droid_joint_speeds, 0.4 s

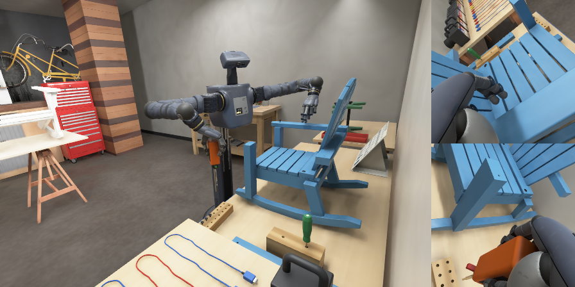R joints 86 102 -83 106 122 -71 -58, 375 -456 344, 0 0 -100, 55 84 0, 37, tips 19 20 124, 21 71 126, 5 73 126, -13 65 122, -28 67 109. L joints 102 57 -93 107 117 -63 -32, 480 162 396, 0 0 -100, -21 98 0, 74, tips 15 -2 125, 24 -91 126, 7 -91 126, -10 -40 65, -21 -39 60. Torso joints 720. Base. Camera 1070 -1007 664, -74 60 -30, 65 76 -7

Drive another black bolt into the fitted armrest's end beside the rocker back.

[-0.23, -0.11, -0.41, -0.44, 0.21, 0.34, -0.69, 0.77, 0.000, 0.000, 0.000, 0.000, 0.000, 0.000, 0.000, 0.000, 0.000, -0.001, -0.003, -0.001, 0.000, 0.000, 0.000, 0.00, 0.00, 0.00, 0.00, 0.00, 0.00, 0.00, 0.23, 0.000, 0.000, 0.000, 0.000, 0.000, 0.000, 0.000, 0.000, 0.000, 0.000, 0.000, 0.000, 0.000, 0.000, 0.000, 0.000, 0.000, 0.000, 0.000]
